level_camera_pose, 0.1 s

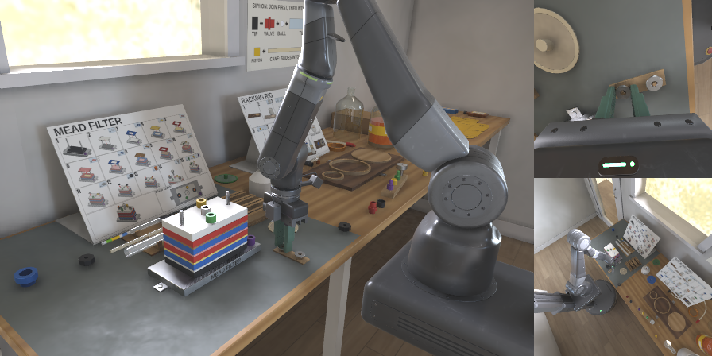R 52 500 865, 0 100 0, 60 0 -80, 23. Base. Camera 522, 1 36 93, 100 -3 0
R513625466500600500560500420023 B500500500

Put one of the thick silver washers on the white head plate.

R513624466500600500560500420011
